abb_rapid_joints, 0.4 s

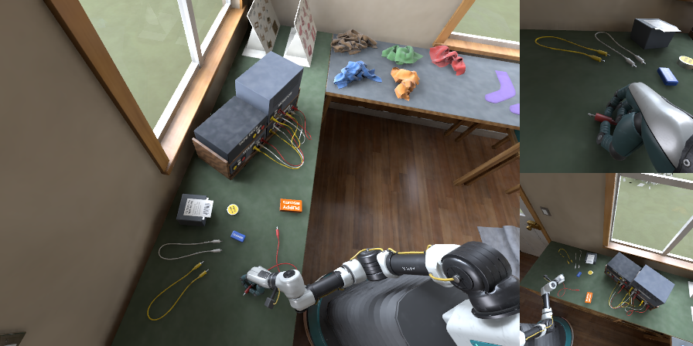R joints 6 14 87 -15 -52 86, 516 -381 -2, 46 20 -86, 41 -91 1, 0, tips 18 35 106, 20 56 108, 6 44 65, -10 41 57, -22 41 52. Torso joints 345. Base. Camera 526 -331 1054, -22 -43 -88, -91 41 3
MoveAbsJ [5.7,14.1,86.8,-15.4,-52.0,85.6], vmax, fine, tool0;
g_MoveTo 0.2;
Set_thumb [18.0,34.6,105.7];
Set_index [19.6,56.1,107.9];
Set_middle [6.4,43.5,65.0];
Set_ring [-9.6,41.0,57.2];
Set_little [-21.5,40.9,52.2];
Set_torso [344.9];
Set_base [0.0,0.0,0.0];

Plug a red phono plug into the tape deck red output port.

MoveAbsJ [0.6,14.7,99.5,-30.5,-58.8,98.5], vmax, fine, tool0;
g_MoveTo 0.0;
Set_thumb [17.9,38.1,104.2];
Set_index [19.3,51.6,105.4];
Set_middle [6.4,44.0,63.2];
Set_ring [-10.2,42.5,56.1];
Set_little [-21.4,41.3,51.0];
Set_base [0.1,-0.2,0.0];
